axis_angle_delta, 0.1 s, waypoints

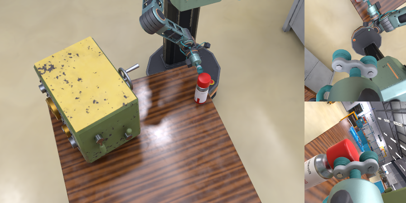R 556 -174 1050, 100 -3 -1, 1 -26 97, 0. L 458 -28 1421, 0 -3 -100, -76 -65 2, 40. Camera 1464 -715 2539, -48 15 -86, 32 95 -1

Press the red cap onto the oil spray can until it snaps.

right position: 0.1 0.0 -2.2; rotation: 0.62 -0.73 -0.29 0.4
left position: 0.0 0.0 0.0
